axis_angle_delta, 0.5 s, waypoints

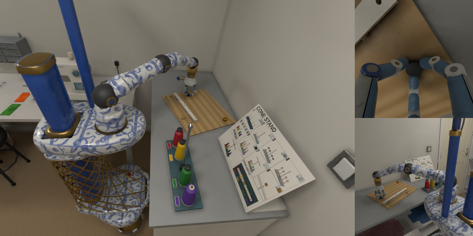R 533 438 873, -1 0 -100, 74 67 0, 24, tips 0 -19 146, 17 10 147, -19 11 147. Base. Camera 274 -671 1603, 13 74 -66, 99 -10 9

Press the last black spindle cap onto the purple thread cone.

position: -1.7 -3.3 3.0; rotation: 0.57 0.48 0.67 0.8; gripper: 0.9; thumb: 0.0 0.6 -0.2; index: -0.7 -0.4 -0.3; middle: 0.8 -0.4 -0.3
base: 0.0 0.0 0.0
